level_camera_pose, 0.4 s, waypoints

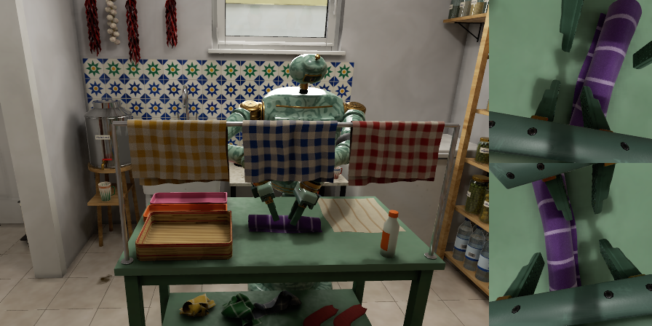R 110 516 1082, 36 93 3, 5 1 -100, 80. L 175 532 1057, -36 93 -2, -5 0 100, 31. Base. Camera 596, 0 30 95, 100 -2 0
R528629520536593503505501400080 L544633514464593498495500600031 B500500500

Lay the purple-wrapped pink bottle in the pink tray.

R528629524534594501504499400068 L552627517466594492487504599033
